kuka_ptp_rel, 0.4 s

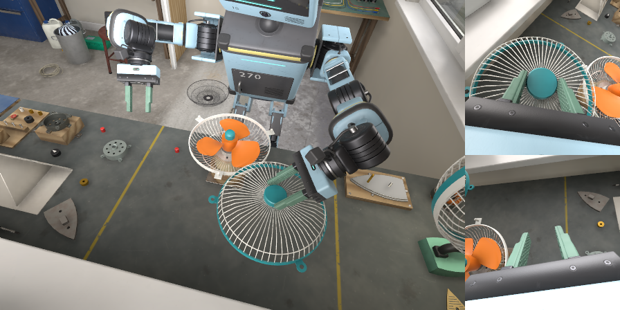R joints 146 70 -92 117 -100 69 40, 561 -317 295, 69 15 -71, 20 -98 0, 44. L joints 124 8 -38 27 -99 86 -53, 752 115 292, 27 -68 -68, -93 -37 0, 53. Torso joints 344. Base. Camera 1091 65 797, -64 -11 -76, -22 97 4

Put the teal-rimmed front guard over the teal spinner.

R: PTP_REL {A1 0.12, A2 0.00, A3 0.09, A4 -0.04, A5 0.11, A6 0.10, A7 -0.06}
L: PTP_REL {A1 -5.78, A2 1.97, A3 4.57, A4 23.80, A5 1.49, A6 8.98, A7 10.75}
L: GRIP(43.5)
SET_torso({t1 -0.9})
